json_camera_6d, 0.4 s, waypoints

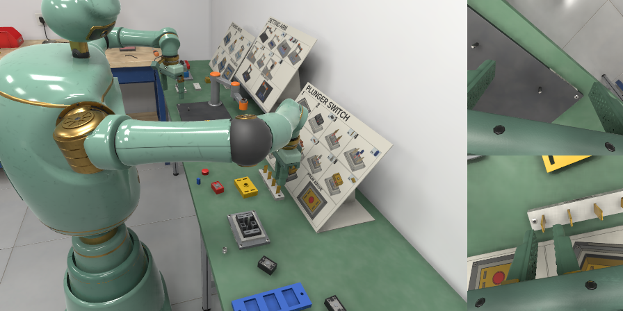R 140 69 929, -5 83 56, -28 -55 79, 19. L -254 -269 1298, -3 83 56, -69 -43 59, 110. Base. Camera 1537, 4 -83 -56
{"right": {"position": [0.140, 0.069, 0.929], "rotation": [-0.958, 0.119, -0.261, -0.283, -0.545, 0.789], "gripper": 0.019}, "left": {"position": [-0.254, -0.269, 1.298], "rotation": [-0.727, 0.365, -0.581, -0.686, -0.425, 0.591], "gripper": 0.110}, "base": [0.000, 0.000, 0.000]}

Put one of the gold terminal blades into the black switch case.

{"right": {"position": [0.138, 0.097, 0.946], "rotation": [-0.958, 0.119, -0.261, -0.283, -0.545, 0.789], "gripper": 0.019}, "left": {"position": [-0.254, -0.269, 1.298], "rotation": [-0.727, 0.365, -0.581, -0.686, -0.425, 0.591], "gripper": 0.110}, "base": [0.000, 0.000, 0.000]}
